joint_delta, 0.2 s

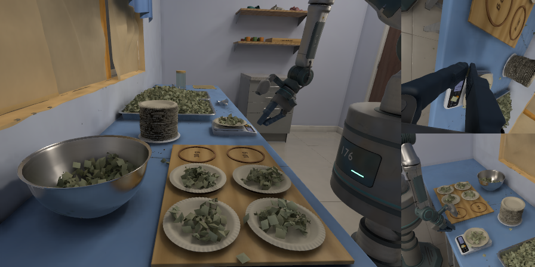R joints 72 46 125 86 37 -65, 304 -370 75, 59 11 -80, 81 -4 59, 2. Torso joints 221. Base. Camera 617 531 342, -6 -94 -33, -100 5 3

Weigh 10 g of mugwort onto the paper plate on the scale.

R459463493436429619504 B500500500
